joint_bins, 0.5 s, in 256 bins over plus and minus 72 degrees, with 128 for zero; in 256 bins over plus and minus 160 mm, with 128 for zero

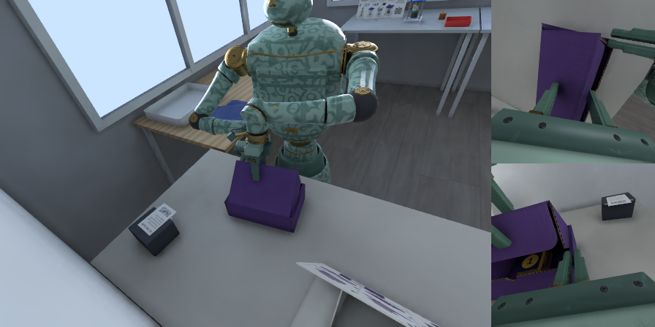R joints 55 36 -93 130 9 -117 130, 470 -116 872, 96 -1 -29, -2 -100 -1, 7. L joints 99 9 -89 88 113 -108 22, 520 -16 931, 17 -1 -99, -98 2 -17, 53. Torso joints 264. Base. Camera 1076 256 1508, -66 -38 -65, -37 91 -15

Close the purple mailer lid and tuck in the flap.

128 128 128 128 128 128 128 19 120 130 126 136 111 132 133 150 127 128 128 128
